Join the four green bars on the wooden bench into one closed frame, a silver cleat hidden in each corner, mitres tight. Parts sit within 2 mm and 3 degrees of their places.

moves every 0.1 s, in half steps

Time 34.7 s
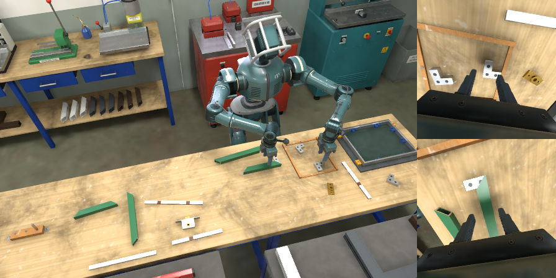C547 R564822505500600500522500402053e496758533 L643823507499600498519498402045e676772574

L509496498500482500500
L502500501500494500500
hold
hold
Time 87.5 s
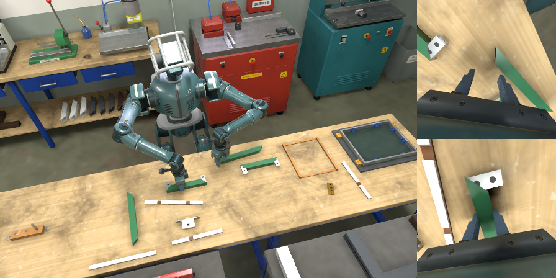C547 R447837476499600500480500598030e383757505 L508826508502600502558497581052e560775559

L588498554500434500500
L590498556500434500500
L588498554501436498500
L588496554501436498500
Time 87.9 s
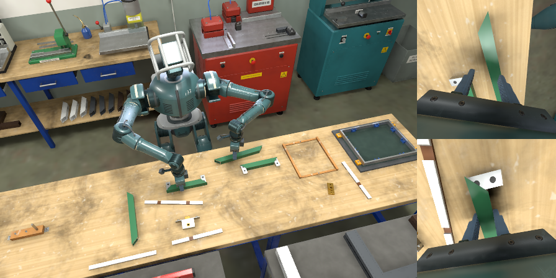C547 R447837476499600500480500598030e383758505 L525825519501600502517498599052e571774579

L585492550500438500500
L571490542500448500500
L548492529502466501500
L526496516502480499500
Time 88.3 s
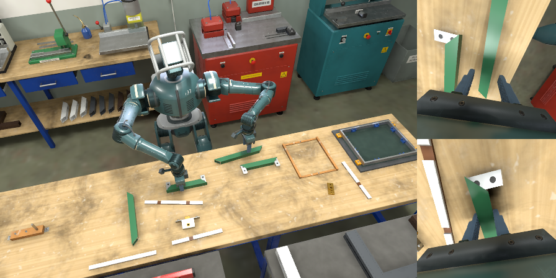C547 R447837476499600500480500598030e383758505 L543823530501600502473498596052e575773595

hold
L502500501
hold
hold
L483506493
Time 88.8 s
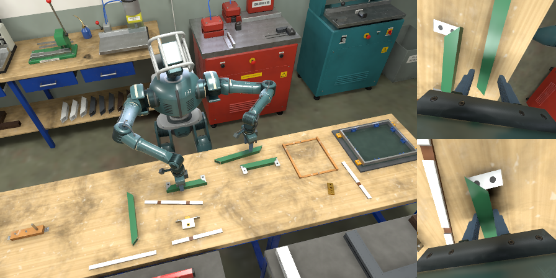C547 R447837476499600500480500598030e383757505 L544823531502600503469498595052e575773596

L464514487499500502500e497496474
L447526482e493500460
L441534480e491512453
L456548485
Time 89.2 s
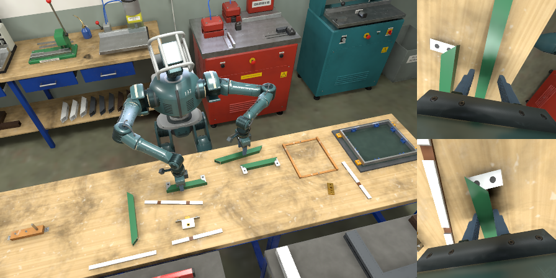C547 R447837476499600500480500598030e383758505 L534829528502600503469498595052e574774588

L478552491
L490542497
L498526499
hold
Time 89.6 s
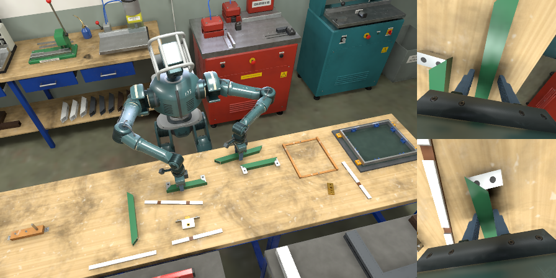C547 R447837476499600500480500598030e383758505 L531837527502600503469498595052e573777585

hold
hold
L501500498500500500460
L501502498500500500460
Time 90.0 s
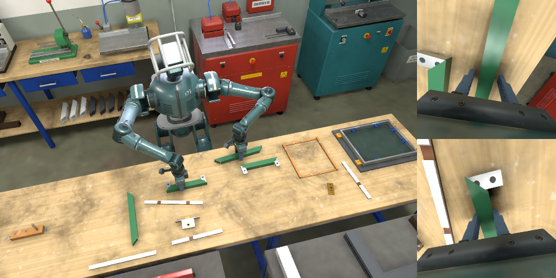C547 R447837476499600500480500598030e383758505 L531838527502600502469498595052e573777585

L500502500500500500460
L500500500500500500462
hold
hold
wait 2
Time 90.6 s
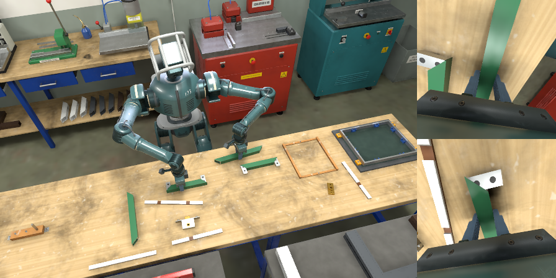C547 R447837476499600500480500598030e383758505 L531838527502600502469498595030e573777585

R500492500
R500480500e499482502
R502460501498498499500
R501448502500492500500 L499498502
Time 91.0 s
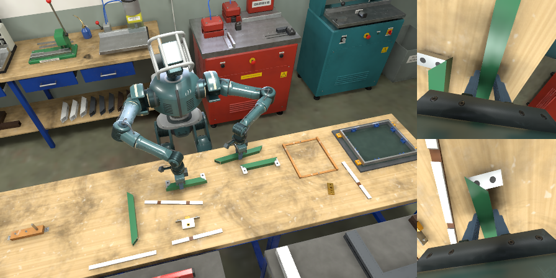C547 R447833476499600499479500598030e383754505 L531838526502600502469498595030e573776585

R498448506501480498500 L499488502
R496456505501468498500 L498474499
R496470507500454500500 L490458499500502500500
R495484509500442500500 L474448496500506500500
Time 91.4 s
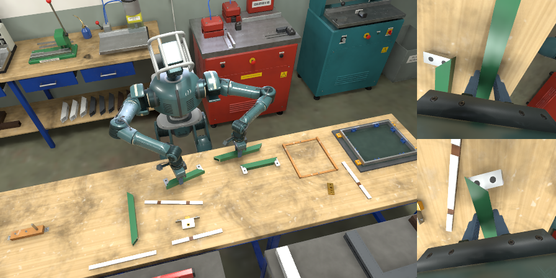C547 R447824477500600500451500587030e380751506 L529831526501600502470498595030e573775585

R495492511500436500500 L448456491500512500500
R495496511500434500500 L425468486500518500500
R494496513500434500500 L411482484500520500500
R494494513500434500500 L403492483500522500500
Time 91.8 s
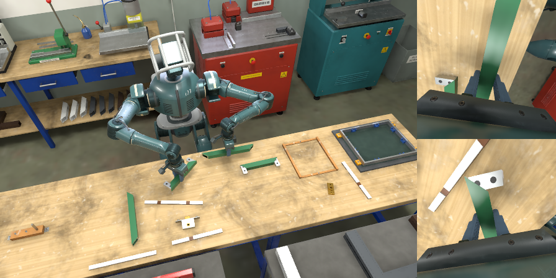C547 R446823480500600500415500552030e377752506 L512825523502600502483498599030e568774573

R495494511500434500500 L403498483500522500500
R495494511502434501500 L405502482502522501500
R495494511502434501500 L409512483502522501500
R495496511500434500500e491498502 L417522486499520502500
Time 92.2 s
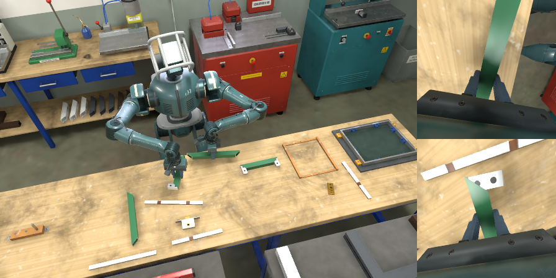C547 R445822482500600500401500510030e375753506 L494827519503600503498497600030e556776555

R494498513500434500500 L441534489499514502500
R494496513499432502500 L464544494499508502500
R495498511499434502500 L484542497
R497498511500434500500 L496534499
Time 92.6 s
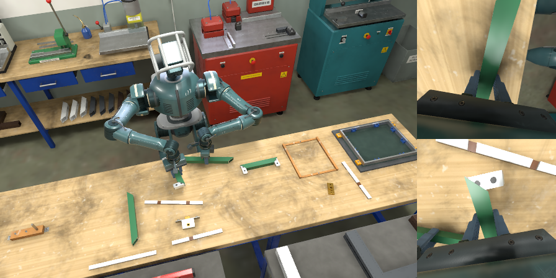C547 R443822485500600500411500454030e373753506 L485836517502600502506497600030e550781549

R494498513500434500500 L501522498
R495498511500434500500 L502510501
R495498511501432502500 L501504502
R495500511501432502500
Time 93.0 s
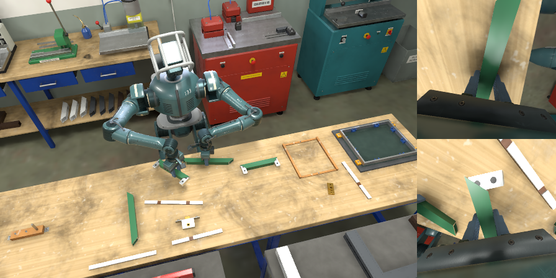C547 R442822487500600500445500416030e371755507 L485838517502600502506498600030e550782550

R494498513499434502500e493498502
R495498511500434500500e489498503
R495498511500434500500e491502502
R495498511499434502500e494504500
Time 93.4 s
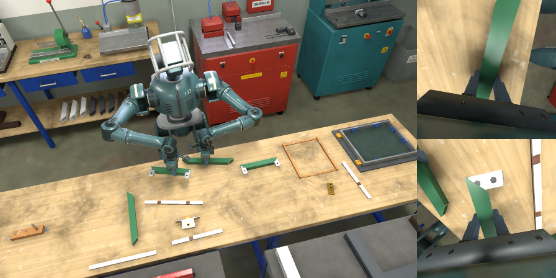C547 R441822490500600500493500400030e369755507 L485838517502600502506498600030e550782550

R495498511499434502500e494506500
R497500511501434502500e496502501
R495500511499432502500
R495500511499434502500
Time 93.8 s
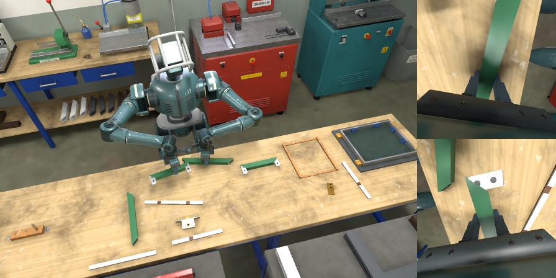C547 R440822492500600500543500410030e367756507 L485838517502600502506498600030e550782550

R495502511500434500500
R495502511500434500500
R495502511499434502500
R495502511499432502500
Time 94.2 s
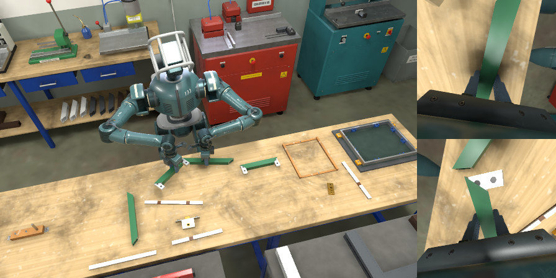C547 R439823495500600500582500443030e365758507 L485838517502600502506498600030e550782550

R495502511499434502500e493498502
R495502511499434502500e493498502
R497504511498434501500e491502502
R497508511499436502500e494506500
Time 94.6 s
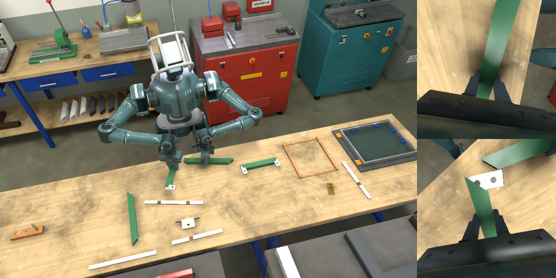C547 R438824497500600499599500484030e364759508 L485838517502600502506498600030e550782550

R496516507500446500500e494512500
R496526505500458500500e498512499
R499538504500472500500
R501546502498486499500
